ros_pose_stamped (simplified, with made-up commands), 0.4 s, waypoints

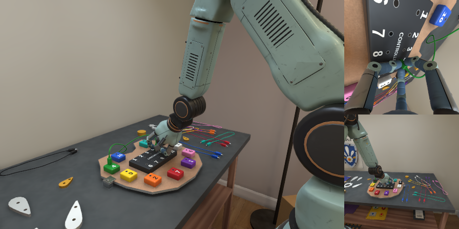R 458 -162 816, 61 -19 -77, 73 -22 64, 11, tips 0 -8 142, 14 7 144, -14 7 144. Base. Camera 32 391 1143, 53 -80 -27, -83 -56 3
pose: {position: {x: 0.4584, y: -0.1620, z: 0.8161}, orientation: {x: 0.755, y: 0.560, z: 0.203, w: 0.274}}
gripper: {position: 0.0105}
thumb: {thumb_x: 0.0000, thumb_y: -0.0081, thumb_z: 0.1421}
index: {index_x: 0.0144, index_y: 0.0068, index_z: 0.1444}
middle: {middle_x: -0.0142, middle_y: 0.0068, middle_z: 0.1445}
base: {forward: 0.0000, left: 0.0000, turn_left: 0.000}

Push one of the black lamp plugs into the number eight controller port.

pose: {position: {x: 0.4469, y: -0.1531, z: 0.8665}, orientation: {x: 0.724, y: 0.590, z: 0.200, w: 0.296}}
gripper: {position: 0.0216}
thumb: {thumb_x: 0.0000, thumb_y: -0.0186, thumb_z: 0.1463}
index: {index_x: 0.0168, index_y: 0.0089, index_z: 0.1459}
middle: {middle_x: -0.0164, middle_y: 0.0091, middle_z: 0.1460}
base: {forward: -0.0002, left: -0.0002, turn_left: 0.000}
